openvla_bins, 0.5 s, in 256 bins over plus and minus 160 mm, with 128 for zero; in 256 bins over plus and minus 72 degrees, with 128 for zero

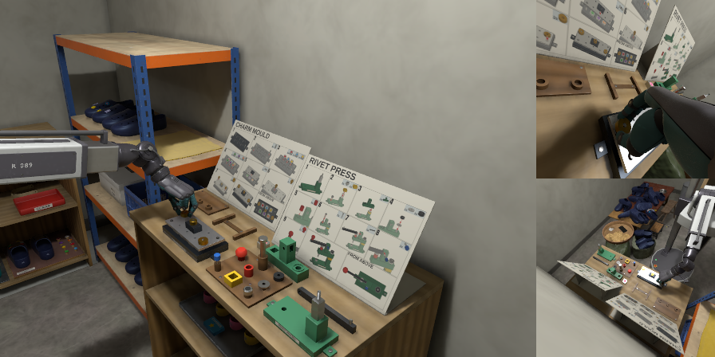R -277 110 1342, 0 91 41, 98 8 -16, 19, tips 13 32 121, 26 64 123, 8 69 123, -8 29 64, -16 31 56. Base. Camera 704, 1 -91 -40

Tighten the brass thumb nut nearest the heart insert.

128 128 128 128 133 130 9 130 128 128 128 128 128 128 127 127 128 128 128 128 128 128 128 128 128
